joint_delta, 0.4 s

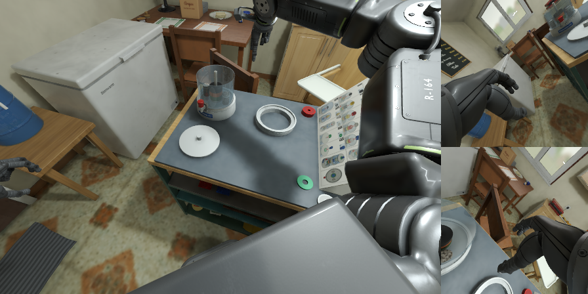R joints 115 47 -112 72 77 -69 56, 657 -371 261, 0 1 -100, 87 -49 0, 72, tips 12 -3 105, 20 82 105, 6 81 105, -8 34 55, -18 33 50. L joints 105 99 -110 124 83 -32 2, 457 350 159, 28 -12 -95, -87 39 -31, 40, tips 13 -13 104, 20 -66 105, 5 -65 105, -8 -34 56, -18 -32 50. Torso joints 693. Base. Head -22 54. Camera 121 -27 534, 55 -22 -81, -37 -93 0

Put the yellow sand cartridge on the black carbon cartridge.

R571596490443528469359501t500499500i500500500m500500500l500500500 L501500501500500498501501t500500500i500500500m499499501r500500500l500500500 T499 B500500500
